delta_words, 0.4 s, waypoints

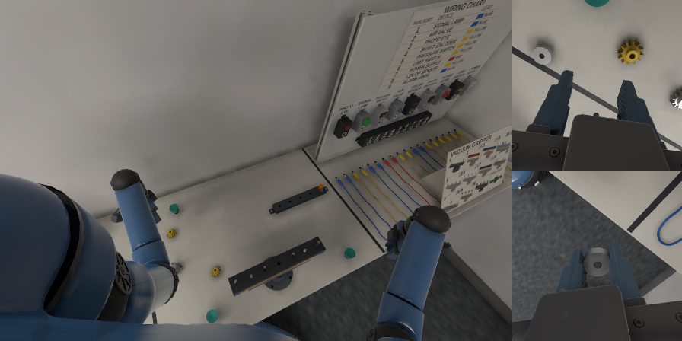R 451 765 268, 1 100 0, 30 0 95, 27. L -390 792 408, 0 100 0, 76 0 -65, 50. Base. Camera 908, 0 78 62, 100 0 0

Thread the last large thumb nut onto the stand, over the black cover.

R right 2 down 1 tipaway 0 close 10 L right 2 up 1 tipaway 0 B500500500
